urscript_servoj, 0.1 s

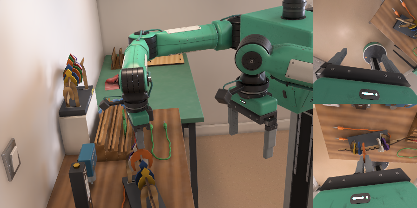R joints 92 13 -88 76 -89 93 -104, 655 3 237, 0 -1 -100, -22 -97 1, 5. L joints 114 62 -95 107 -74 102 -134, 528 349 374, 0 -1 -100, -1 -100 1, 110. Torso joints 709. Camera 1054 951 852, -40 -81 -43, -88 47 -7
servoj([1.5985, 0.2194, -1.5373, 1.3186, -1.5584, 1.6204, -1.8177]) # right
rq_move(243) # right
servoj([1.9901, 1.0854, -1.6570, 1.8656, -1.2945, 1.7742, -2.3468]) # left
rq_move(0) # left
set_torso([0.709])

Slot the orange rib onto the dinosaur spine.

servoj([1.5740, 0.2264, -1.5470, 1.3286, -1.5759, 1.5924, -1.8159]) # right
rq_move(255) # right
